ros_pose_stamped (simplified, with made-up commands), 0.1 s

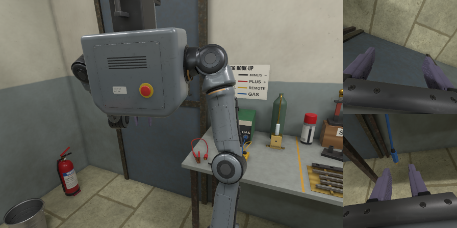R 71 -324 590, 88 -9 -46, -11 -99 0, 35. L 568 298 823, 0 0 -100, 0 100 0, 94. Base. Camera -659 -318 1379, 89 29 -34, 29 -96 -6
right_pose: {position: {x: 0.0706, y: -0.3240, z: 0.5898}, orientation: {x: 0.853, y: -0.046, z: 0.519, w: 0.027}}
right_gripper: {position: 0.0348}
left_pose: {position: {x: 0.5676, y: 0.2984, z: 0.8233}, orientation: {x: 0.000, y: -1.000, z: 0.000, w: 0.000}}
left_gripper: {position: 0.0940}
base: {forward: 0.0000, left: 0.0000, turn_left: 0.000}

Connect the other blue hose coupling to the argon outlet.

right_pose: {position: {x: 0.0896, y: -0.3244, z: 0.5809}, orientation: {x: 0.856, y: -0.001, z: 0.517, w: 0.000}}
left_pose: {position: {x: 0.5678, y: 0.2986, z: 0.8234}, orientation: {x: 0.000, y: -1.000, z: 0.000, w: 0.000}}
base: {forward: 0.0002, left: 0.0000, turn_left: 0.000}
